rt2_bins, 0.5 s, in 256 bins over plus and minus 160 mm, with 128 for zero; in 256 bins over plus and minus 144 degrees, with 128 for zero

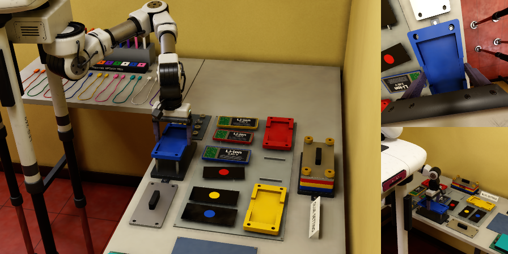R 572 -75 79, 0 -1 -100, -99 11 -1, 92. Base. Camera 827 -1415 929, -13 85 -51, 99 12 -4

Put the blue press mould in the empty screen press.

0 128 128 116 128 128 128 65 128 128 128
